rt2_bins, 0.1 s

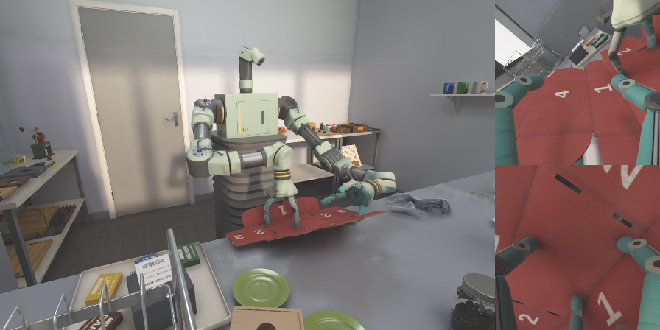R 490 -51 800, 20 0 -98, -98 1 -20, 115, tips 0 -65 146, 57 33 147, -58 31 147. L 621 61 893, 12 -99 -11, -96 -8 -25, 104, tips 0 58 147, 50 -29 147, -54 -32 146. Base. Camera 1174 -491 1238, -88 38 -27, 40 92 -2

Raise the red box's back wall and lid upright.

0 128 127 128 128 133 128 54 128 128 128 128 128 128 128 128 128 125 128 126 131 122 124 96 128 128 128 128 128 128 128 128 128 128 128 128
